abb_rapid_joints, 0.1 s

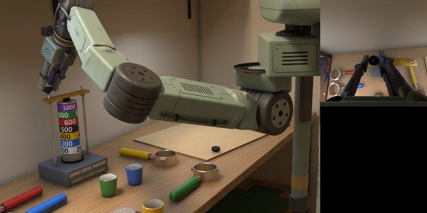R joints -43 102 62 99 89 82 -26, 800 -137 301, 50 -33 -80, -56 -83 -1, 26. Torso joints 606. Base. Camera 352 1058 509, 11 -97 -23, -99 -10 -5
MoveAbsJ [-43.4,102.4,62.2,99.1,88.8,81.6,-25.8], vmax, fine, tool0;
g_MoveTo 26.0;
Set_torso [605.7];
Set_base [0.0,0.0,0.0];

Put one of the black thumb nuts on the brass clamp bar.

MoveAbsJ [-43.7,101.9,62.6,99.8,89.3,81.1,-26.0], vmax, fine, tool0;
g_MoveTo 16.5;
Set_base [0.0,-0.1,0.0];
